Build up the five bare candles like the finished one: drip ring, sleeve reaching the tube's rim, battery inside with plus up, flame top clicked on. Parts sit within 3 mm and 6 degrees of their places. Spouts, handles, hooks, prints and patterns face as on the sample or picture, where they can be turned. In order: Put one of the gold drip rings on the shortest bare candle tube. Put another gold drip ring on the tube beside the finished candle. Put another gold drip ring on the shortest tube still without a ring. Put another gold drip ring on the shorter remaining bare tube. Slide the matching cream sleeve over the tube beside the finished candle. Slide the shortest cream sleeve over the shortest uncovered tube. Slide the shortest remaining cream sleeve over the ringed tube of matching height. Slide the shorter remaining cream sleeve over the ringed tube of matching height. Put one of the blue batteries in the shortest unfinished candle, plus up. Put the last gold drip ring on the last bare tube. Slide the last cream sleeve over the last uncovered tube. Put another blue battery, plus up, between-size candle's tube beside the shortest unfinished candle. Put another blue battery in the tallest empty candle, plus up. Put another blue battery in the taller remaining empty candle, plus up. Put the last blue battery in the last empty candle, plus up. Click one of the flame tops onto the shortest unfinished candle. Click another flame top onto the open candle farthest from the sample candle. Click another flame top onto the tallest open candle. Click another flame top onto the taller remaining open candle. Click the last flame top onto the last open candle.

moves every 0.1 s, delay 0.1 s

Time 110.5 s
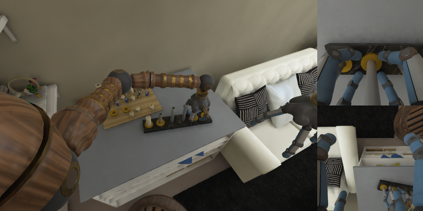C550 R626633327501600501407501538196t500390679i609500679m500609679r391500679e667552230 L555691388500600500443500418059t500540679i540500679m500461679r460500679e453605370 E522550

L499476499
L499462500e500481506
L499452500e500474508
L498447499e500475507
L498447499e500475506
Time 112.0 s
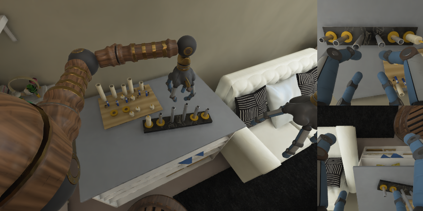C550 R627633327501600501407501538196t500390679i609500679m500609679r391500679e667552230 L520647391501600500442500418063t500542679i541500679m500459679r459500679e414585371 E522550

L448515503e458508484
L448514503e459507482
L447514504e458508479
L448514504e461507478
L449514503e463505477
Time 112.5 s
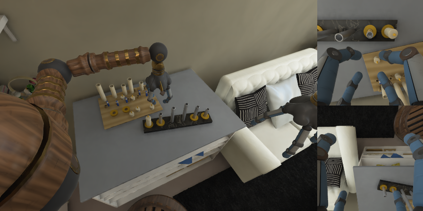C550 R627633327501600501407501538196t500390679i609500679m500609679r391500679e667552230 L491655393501600500442500418063t500542679i541500679m500459679r459500679e389589360 E522550

L448514504
L448514504
L449514504
L449514503e470501473
L449514503
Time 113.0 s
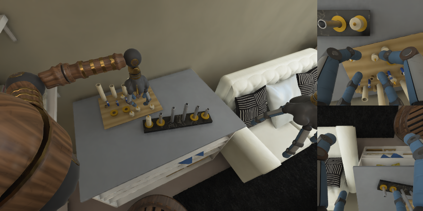C550 R627633327501600501407501538196t500390679i609500679m500609679r391500679e667552231 L465663396501600500442500418063t500542679i541500679m500459679r459500679e372592347 E522550

L449513504
L449514504
L449515504e479500474
L451516503
L457517502
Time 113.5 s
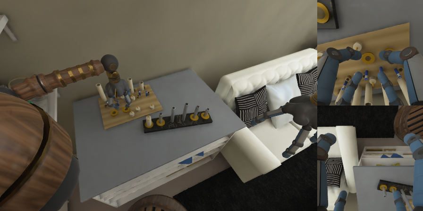C550 R627633327501600501407501538196t500390679i609500679m500609679r391500679e668552231 L437671399501600499442500418063t500542679i541500679m500459679r459500679e358593330 E522550

L466517502
L478515501
L489511500
L497505499
L500501499
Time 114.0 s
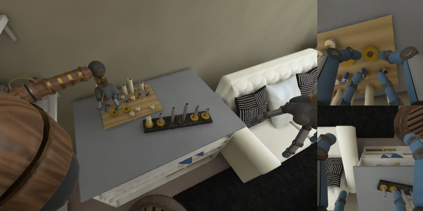C550 R627633327501600501407501538196t500390679i609500679m500609679r391500679e668552231 L420680400500600499442500418063t500542679i541500679m500459679r459500679e353596321 E522550

hold
hold
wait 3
L501499499
hold
hold
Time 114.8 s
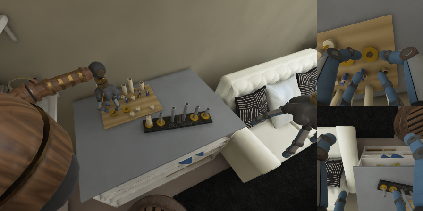C550 R627633327501600501407501538196t500390679i609500679m500609679r391500679e668552231 L420681400500600500443500418063t500542679i541500679m500459679r459500679e353597321 E522550

hold
L500510498e502503502
L500521498e504509502
L500527499e506515501
L500527499t500497500i498500500m500503500r504500500e506514501
L500521499t500495500i495500500m500505500r506500500
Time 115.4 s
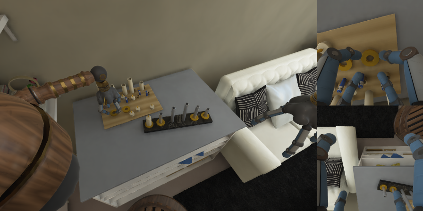C550 R627633327501600501407501538196t500390679i609500679m500609679r391500679e668552231 L420689400500600499442500418063t500542679i541500679m500459679r459500679e354600321 E522550

L500512499t500495500m500505500
L500505499t500495500i495500500m500505500r506500500
Lt500495500i495500500m500505500r506500500
Lt500495500i495500500m500505500r506500500
Lt500501500i500500499m500506500r501500499
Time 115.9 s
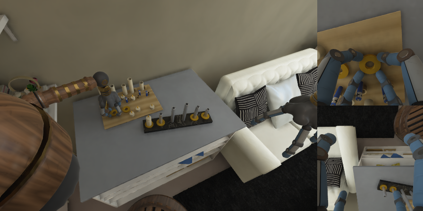C550 R627633327501600501407501538196t500390679i609500679m500609679r391500679e668552231 L420696400500600500442500418050t500535679i536500679m500465679r466500680e355604321 E522550

Lt500495498i493500497m500507497r509500496
Lt500487494i481500491m500518491r520500490
L500499499t500479490i471500486m499527485r530500485
L500498499i474500487m499525487r527500486
Lt500489495i479499490m499518491r521500489
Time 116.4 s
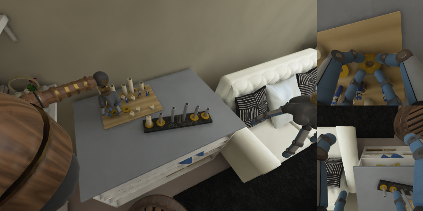C550 R627633327501600501407501538196t500390679i609500679m500609679r391500679e668552231 L420695400500600500443500418035t500527676i530501677m501473676r473500677e355603321 E522550

Lt500489494i478499489m499519490r521501488
Lt500488493i477499488m499520489r523501487
Lt500487493i476499487m499521488
Lt500486493i475498487m499522488r525501486
Lt500485492i474498486m499523487r526501485
L500500498t500487493i476498487m499521488r524501487
Lt500489494i479498489m499518490r521501489
L500498499t500491495i481498491m499516492r518501490
L500497499t500492496i483498492m499514493r517501492
L500497499t500493496i484498492m499513493r515501492
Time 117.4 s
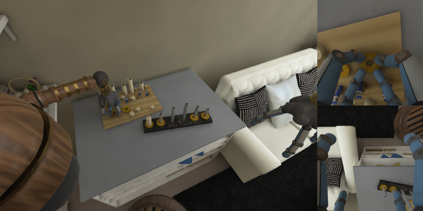C550 R627633327501600501407501538196t500390679i609500679m500609679r391500679e668552231 L420695400500600500443500418035t500527676i531502677m501473676r473499677e355603321 E522550

L500496499t500493497i485498493m499512494r514501493
L500495499t500494497m499511494
L500495499i486498494r513501493
L500495499m499510495
hold
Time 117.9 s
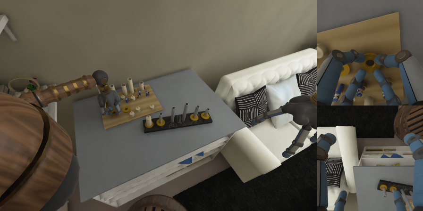C550 R627633327501600501407501538196t500390679i609500679m500609679r391500679e668552231 L420693400500600500442500418035t500528676i530502677m501473676r473500677e355602321 E522550

Lt500495497i487498494r513501494
hold
Lr512500494
L501497499m499509495
L502489499
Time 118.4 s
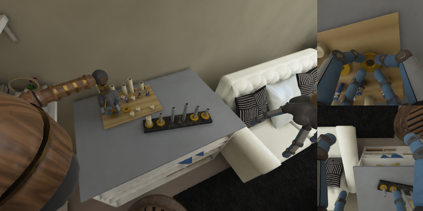C550 R627633327501600501407501538196t500390679i609500679m500609679r391500679e668552231 L420692400500600500443500418035t500528676i530501677m501474676r473500677e355602321 E522550

L505481498t500495498
L515473496
L528468494e505486516
L538469492e510487522
L543473491e515494524
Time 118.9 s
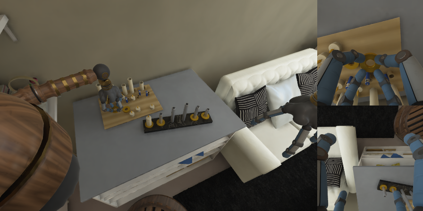C550 R627633327501600501407501538196t500390679i609500679m500609679r391500679e668552231 L429679398500600500443500418035t500528676i530501677m501473676r473500677e356596327 E522550

L545478490e517496525
L545480491e520496527
L546481490e523497528
L546481490e524497528
L546482490e527497529
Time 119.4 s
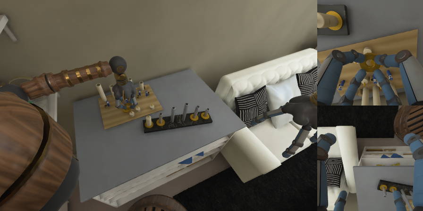C550 R627633327501600501407501538196t500390679i609500679m500609679r391500679e667552231 L452669394500600500443500418035t500528676i530501677m501473676r473500677e364594338 E522550

L546481491e529496529
L546481490
L546482490
L546482490
L546481491e536493526
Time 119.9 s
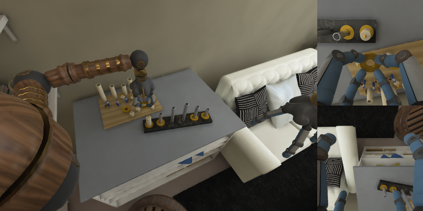C550 R627633327501600501407501538196t500390679i609500679m500609679r391500679e667552231 L478659389499600500443499418035t500528676i530501677m501473676r473500677e380592353 E522550

L545482490e538490525
L546482490e539493523
L546485490e544494522
L545489491e543496519
L539498492e537500514
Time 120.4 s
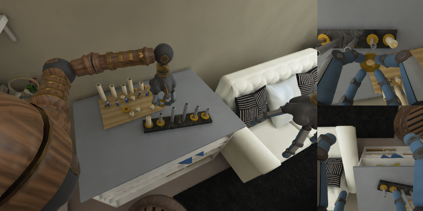C550 R627633327501600501407501538196t500390679i609500679m500609679r391500679e667552231 L504649384499600500443499418035t500528676i530501677m501473676r473500677e402587367 E522550

L530506493
L517510495
L505511498
L499507499
hold
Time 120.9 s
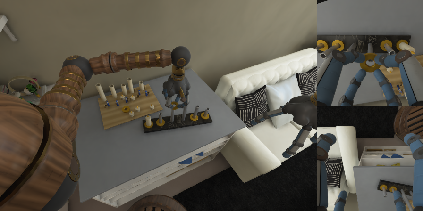C550 R626633327501600501407501538196t500390679i609500679m500609679r391500679e667551230 L518653381499600500443499418035t500528676i530501677m501473676r473500677e415590371 E522550

L499499499
hold
L499500500
L499504500
L499508500
L499509500
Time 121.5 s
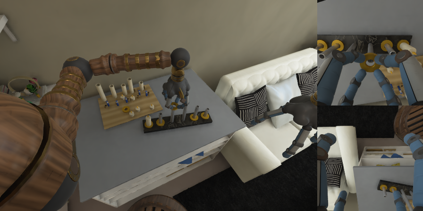C550 R626633327501600501407501538196t500390679i609500679m500609679r391500679e667552230 L518654381500600500443500418035t500528676i530501677m501473676r473500677e415590370 E522550

L499509500
L498513499
L499520499r512500494
L499529500e502513497
L499537500e502515496
